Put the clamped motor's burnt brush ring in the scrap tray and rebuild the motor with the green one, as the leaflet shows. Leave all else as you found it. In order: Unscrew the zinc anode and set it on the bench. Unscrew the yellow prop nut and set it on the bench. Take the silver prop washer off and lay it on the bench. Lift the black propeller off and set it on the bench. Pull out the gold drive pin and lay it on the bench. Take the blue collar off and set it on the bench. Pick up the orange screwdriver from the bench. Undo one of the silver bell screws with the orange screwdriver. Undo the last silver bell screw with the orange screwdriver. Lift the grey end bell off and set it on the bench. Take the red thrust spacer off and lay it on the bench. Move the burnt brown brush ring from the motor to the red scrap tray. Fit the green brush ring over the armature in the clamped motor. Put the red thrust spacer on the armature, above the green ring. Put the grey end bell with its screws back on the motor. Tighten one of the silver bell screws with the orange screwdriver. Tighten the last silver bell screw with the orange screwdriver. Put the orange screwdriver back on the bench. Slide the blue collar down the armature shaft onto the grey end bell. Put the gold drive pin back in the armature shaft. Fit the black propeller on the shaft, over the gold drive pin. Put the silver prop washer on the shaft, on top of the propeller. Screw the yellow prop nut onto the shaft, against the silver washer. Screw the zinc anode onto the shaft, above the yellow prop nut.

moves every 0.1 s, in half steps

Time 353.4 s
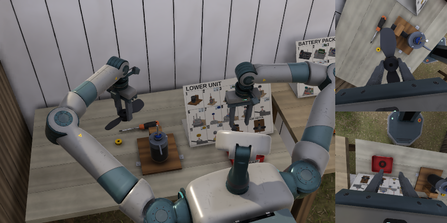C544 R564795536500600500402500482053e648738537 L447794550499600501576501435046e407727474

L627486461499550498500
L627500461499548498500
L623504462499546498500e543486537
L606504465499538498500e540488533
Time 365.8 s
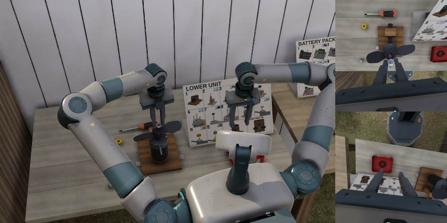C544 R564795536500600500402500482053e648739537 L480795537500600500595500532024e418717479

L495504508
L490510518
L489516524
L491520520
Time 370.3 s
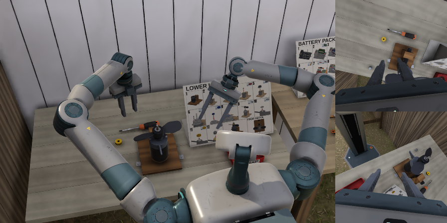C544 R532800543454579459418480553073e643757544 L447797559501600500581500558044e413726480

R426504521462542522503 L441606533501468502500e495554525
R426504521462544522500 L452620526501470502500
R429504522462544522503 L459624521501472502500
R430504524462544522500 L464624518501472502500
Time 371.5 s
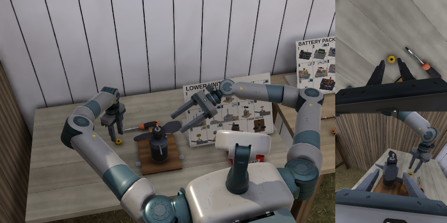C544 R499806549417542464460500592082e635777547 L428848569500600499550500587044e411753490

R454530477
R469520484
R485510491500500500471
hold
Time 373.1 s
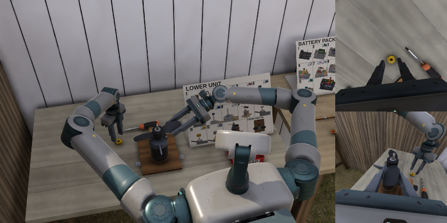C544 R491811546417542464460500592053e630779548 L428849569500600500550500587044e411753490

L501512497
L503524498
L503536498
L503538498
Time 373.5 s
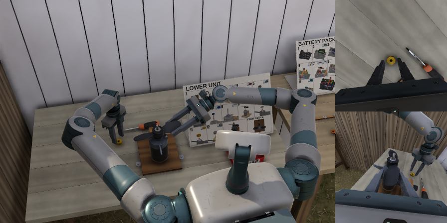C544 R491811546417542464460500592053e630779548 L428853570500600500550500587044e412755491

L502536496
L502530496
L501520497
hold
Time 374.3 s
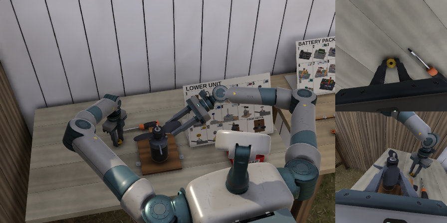C544 R491811546417542464460500592053e630779548 L428859569500600501550500587033e412758491

L501496497
hold
hold
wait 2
L502476499
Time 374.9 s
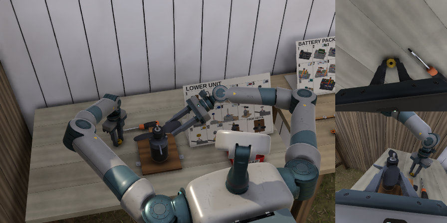C544 R491811546417542464460500592053e630779548 L428858569500600500550500587033e412758491

L503450498501498502500
L510412494501490502500
L520386487500482500500
L531368482500474500500e504422483
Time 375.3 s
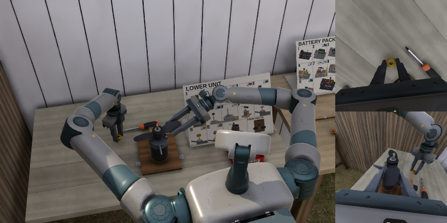C544 R491811546417542464460500592053e630779548 L429847569500600501546500589033e411752489

L536364479499468498500e508418483
L540362477499466498500
L540362477499464498500
L543362477499464498500
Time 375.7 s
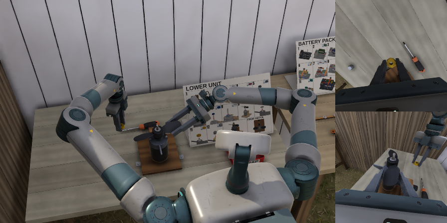C544 R491811546417542464460500592053e630779548 L435827566500600501531499595033e411737485

L542364476498464501500
L549368473498464501500
L561374468498462501500
L580398458499460498500e534428486
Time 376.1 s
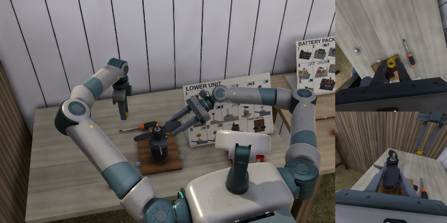C544 R491811546417542464460500592053e630779548 L443803562500600501507499600033e414724481

L600424448499458498500
L615458438499460498500
L623482436500462500500
L626498434499464498500
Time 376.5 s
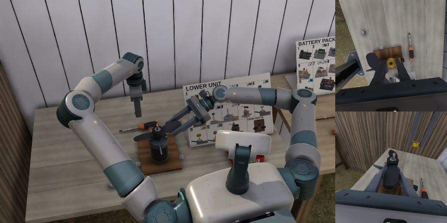C544 R491811546417542464460500592053e630779548 L458793554500600501486499599033e420713478

L623506436499466498500
L608506443499470498500
L589504453499476498500
L557502471499484498500
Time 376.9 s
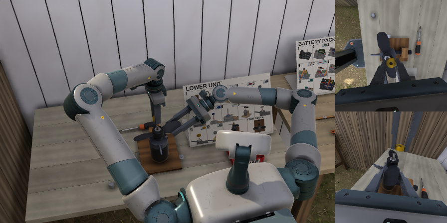C544 R491811546417542464460500592053e630779548 L478794544499600501468499595033e427706479

hold
hold
hold
hold
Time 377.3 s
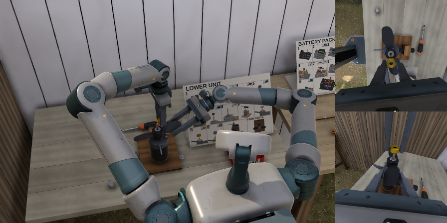C544 R491811546417542464460500592053e630779548 L483794542500600500463500593033e429705479

hold
L488502493
L477508491
L472514489
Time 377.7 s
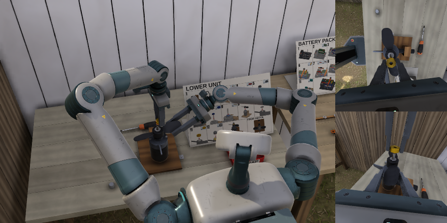C544 R491811546417542464460500592053e630779548 L481795541500600500463500593033e428706479

L476520489
L486522493
L495522496
L501514497
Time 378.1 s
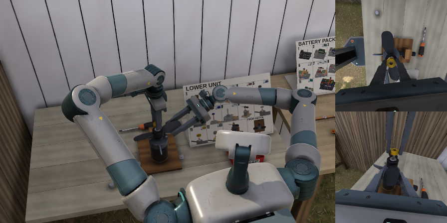C544 R491811546417542464460500592053e630779548 L479799541500600500463500593033e425707478

hold
hold
hold
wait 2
L501506497
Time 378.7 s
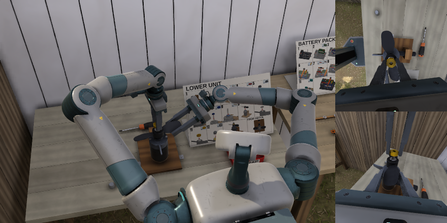C544 R491811546417542464460500592053e630779548 L479800541500600500463500593033e425708478

L501514497
L501522497
L499522498500508500500
L499516498500546500500
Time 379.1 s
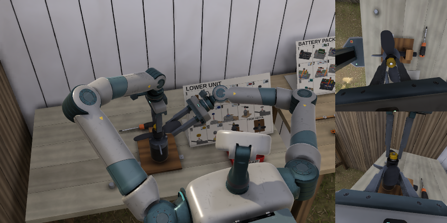C544 R491811546417542464460500592053e630779548 L479803541500600500465500594033e425709479

L499506498500590500500e483534514
L501502497500626500500
L499502498500640500500
L499502498500644500500
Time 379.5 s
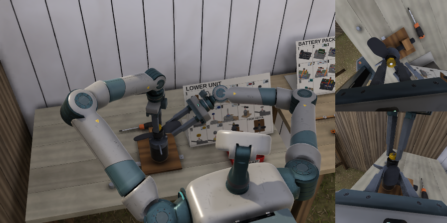C544 R491811546417542464460500592053e630779548 L479803541500600500532500595033e421715481

L499502498500646500500e479548516
L501502497500646500500
L502502499500646500500
L502502499500646500500
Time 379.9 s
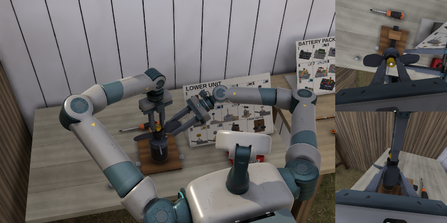C544 R491811546417542464460500592053e630779548 L479803541500600500592500540033e418722483

L502502499500646500500e487542513
L501502497500646500500
L501502497500646500500
L501502497500644500500e489540512
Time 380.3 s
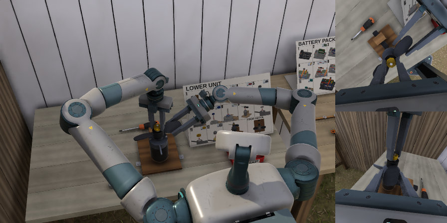C544 R491811546417542464460500592053e630779548 L479803541500600500591500458033e415728484

L501502497500644500500
L501502497500646500500
L501502497500646500500e492534510
L501502497500646500500
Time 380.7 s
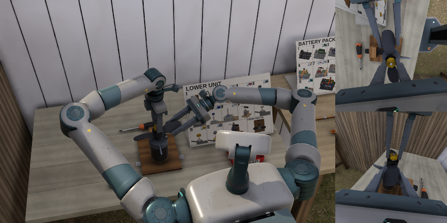C544 R491811546417542464460500592053e630779548 L479803541500600500540500408033e414734486

L501502497500646500500
L501502497500646500500e494534509
L501502497500646500500
L501502497500646500500
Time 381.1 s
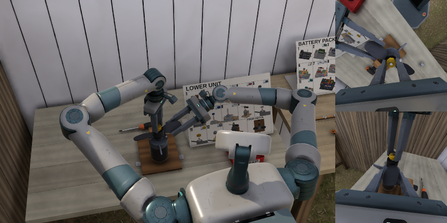C544 R491811546417542464460500592053e630779548 L479803541500600500459500409033e413738487

L501500497500646500500e495532508
L501500497500646500500
L501500497500644500500e497526507
L501500497500644500500
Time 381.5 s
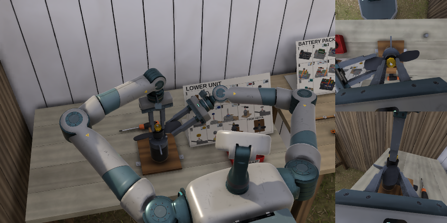C544 R491811546417542464460500592053e630779548 L479803541500600500402500479033e412743488

L500500496500644500500
L501500497500646500500e500526507
L501500497500638500500
L501500497500600500500
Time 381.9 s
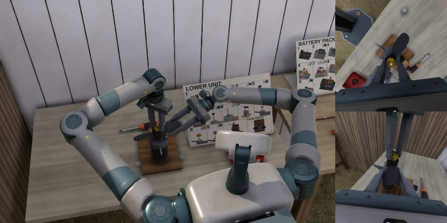C544 R491811546417542464460500592053e630779548 L479803541500600501418500557033e412747489

hold
hold
hold
hold
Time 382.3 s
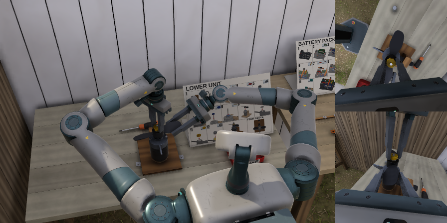C544 R491811546417542464460500592053e630779548 L479803541500600501427500568033e412748489

L501500497500500500511
hold
hold
hold
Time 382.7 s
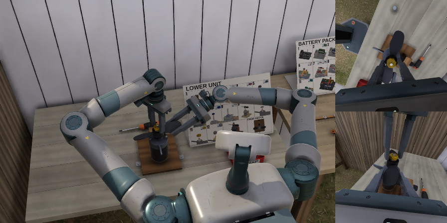C544 R491811546417542464460500592053e630779548 L479804540500600501427500568044e412748489

L501498497500492500500
L501498497500454500500
L501498497500410500500e502488499
L501498497499374498500
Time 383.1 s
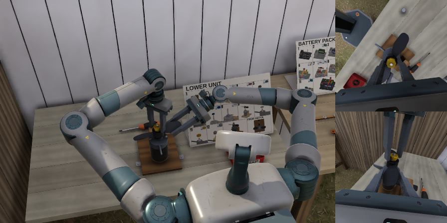C544 R491811546417542464460500592053e630779548 L479804540500600500410500543044e412747489

L501498497499360498500e501476494
L502498499500356500500
L499498498500356500500
L502498499500356500500
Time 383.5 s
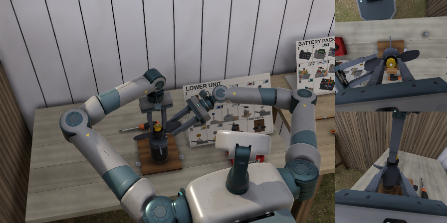C544 R491811546417542464460500592053e630779548 L479804540500600500407500463044e412743488

L501498497502356499500e504476495
L501498497502356499500
L501498497502356499500
L501496497499356498500e507474496
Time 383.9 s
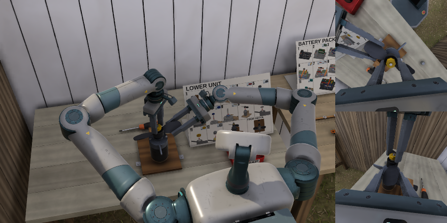C544 R491811546417542464460500592053e630779548 L479804540500600500465500406044e413739487

L502498499499354498500
L502498499500354500500
L502498499500356500500e508472495
L501498497502356499500
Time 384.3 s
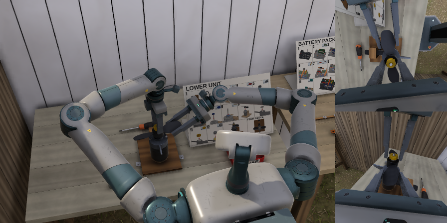C544 R491811546417542464460500592053e630779548 L479804541500600500537500407044e414734486

L499498498502356499500
L499498498500356500500e510470494
L499498498500356500500
L501498497500356500500
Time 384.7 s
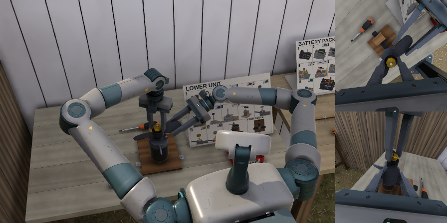C544 R491811546417542464460500592053e630779548 L479804541500600500597500475044e415728484

L501498497500356500500
L501498497500356500500e516466495
L499498498500364500500
L499498498500402500500
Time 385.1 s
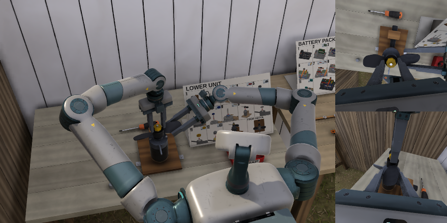C544 R491811546417542464460500592053e630779548 L479804541500600500585500553044e417723483

L501498497500446500500
hold
L502498499500496500460
L501498497500500500460
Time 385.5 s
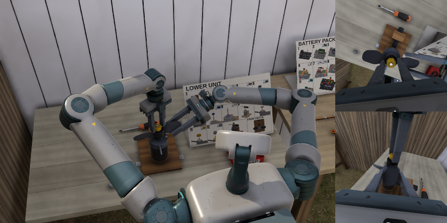C544 R491811546417542464460500592053e630779548 L479804541500600500576500565034e418721483

L501498497500500500460
L501498497500500500490
L501498497500508500490
L501498497500546500490
L501498497500590500500e490524506
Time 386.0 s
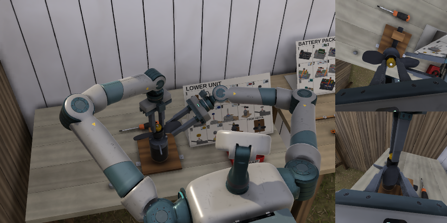C544 R491811546417542464460500592053e630779548 L479804541500600500578500563034e418722483

L501498497500624500500
L501498497500636500500
L501498497500640500500
L501498497502640499500e490536511
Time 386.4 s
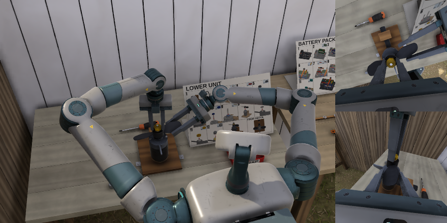C544 R491811546417542464460500592053e630779548 L479804541500600500600500490034e416727484

L501498497502642499500
L501498497502642499500
L502498496501642502500
L502496496501640502500e495530510
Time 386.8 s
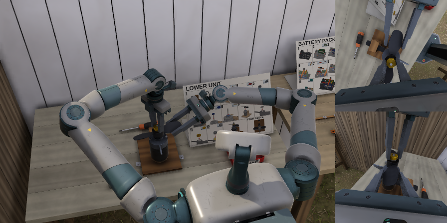C544 R491811546417542464460500592054e630779548 L479804541500600500561500421034e414733485

L501496497500640500500
L501496497500640500500
L501496497500642500500e496528509
L501496497500642500500
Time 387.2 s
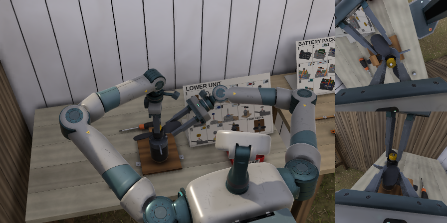C544 R491811546417542464460500592054e630779548 L479804541500600500484500401034e413738487

L501496497500642500500
L501496497500640500500
L501496497500640500500e498528508
L501496497500642500500
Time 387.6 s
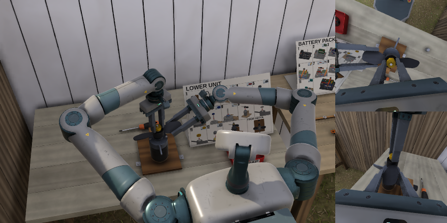C544 R491811546417542464460500592054e630779548 L479804541500600500423500436034e412742488

L501496497500642500500e499520506
L501496497501642502500
L501496497501640502500
L501496497501634502500
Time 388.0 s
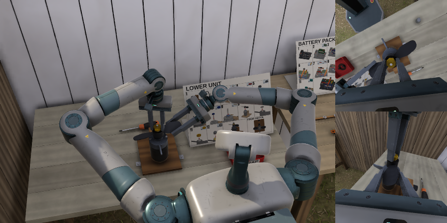C544 R491811546417542464460500592054e630779548 L479804541500600500401500512034e412746489

L501496497500596500500
L501496497500552500500
hold
hold
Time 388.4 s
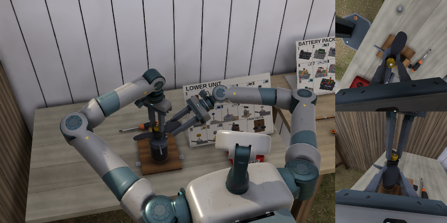C544 R491811546417542464460500592054e630779548 L479804541500600500420500560034e412748489

hold
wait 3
L500494496
hold
hold
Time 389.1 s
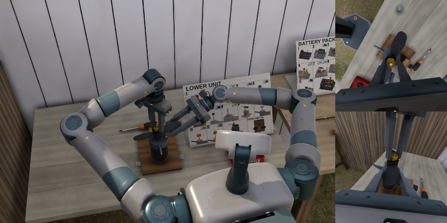C544 R491811546417542464460500592054e630779548 L479804541500600500420500560034e412748489

hold
L501494497500500500510
hold
hold
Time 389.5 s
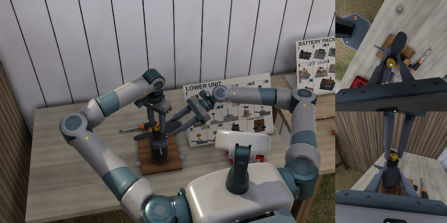C544 R491811546417542464460500592053e630779548 L479803540501600501420500560044e411748489

hold
L499500498498480501500e503492501
L501500497498436501500
L501498497500394500500
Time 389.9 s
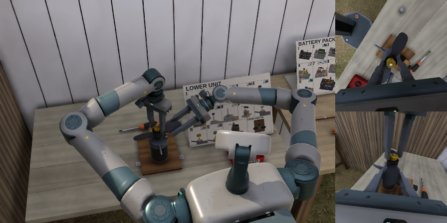C544 R491811546417542464460500592054e630779548 L479803540500600500414500551044e412747489

L502498496500368500500
L501498497502358499500e501480494
L501498497500356500500
L501498497500354500500
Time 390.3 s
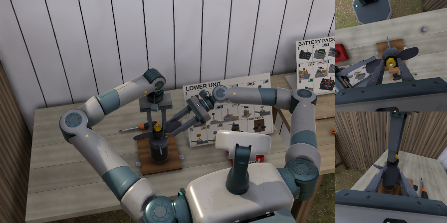C544 R491811546417542464460500592053e630779548 L479804540500600500403500475044e412743488

L502498499500356500500e505476497
L502498499500356500500
L502498499502356499500
L501498497502356499500e506474494
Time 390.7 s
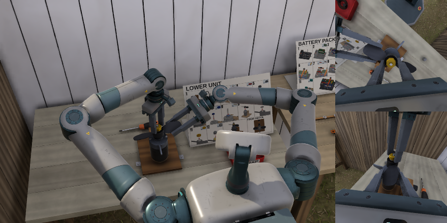C544 R491811546417542464460500592053e630779548 L479803540499600500454500411044e413739487

L501498497502356499500
L499498498501356497500
L502498499501356497500e508472495
L500498500499354498500
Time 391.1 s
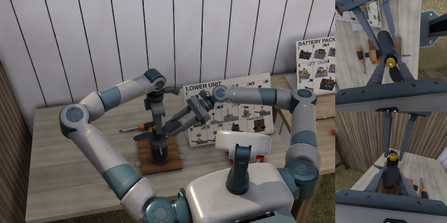C544 R491811546417542464460500592054e630779548 L479804541500600500535500406044e413735486

L501498497500354500500
L499496498500356500500
L501498497500356500500e511470495
L501498497500356500500
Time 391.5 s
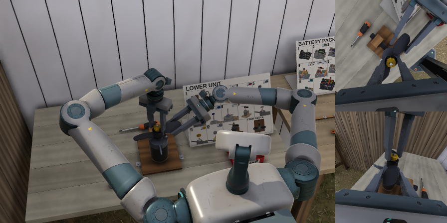C544 R491811546417542464460500592053e630779548 L479803541500600500593500463044e415729484

L501498497500356500500
L501498497500356500500e517464494
L499498498500356500500
L499496498500376500500
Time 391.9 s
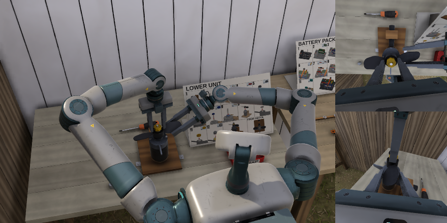C544 R491811546417542464460500592053e630779548 L479804541500600500594500534044e417723483

L499496498500420500500
hold
hold
L501500497501498502460
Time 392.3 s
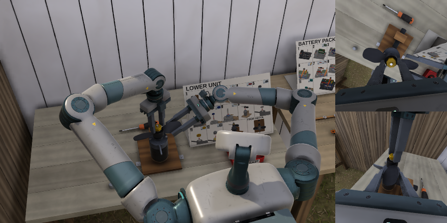C544 R491811546417542464460500592054e630779548 L479803541500600500569500572044e418720482

L501500497501500502460
L501498497500500500460
L501498497500500500490
L501498497500522500490
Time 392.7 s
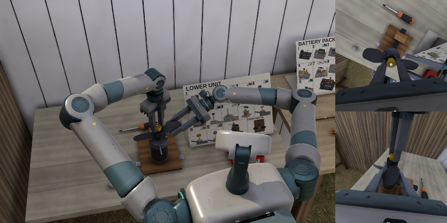C544 R491811546417542464460500592054e630779548 L479803541500600500569500573034e418720482

L501498497500564500490
L501498497500606500500e490530511
L501498497500630500500
L501498497500638500500
